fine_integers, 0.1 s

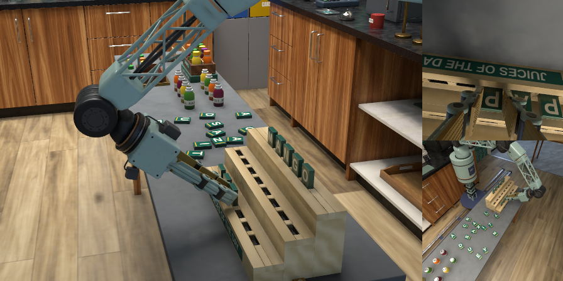R 780 -158 78, -77 -1 -64, 0 -100 1, 35. Camera 1034 858 642, -20 -90 -39, -97 23 -2
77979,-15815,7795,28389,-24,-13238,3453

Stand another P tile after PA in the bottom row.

77994,-15820,7784,28394,-33,-13220,4482
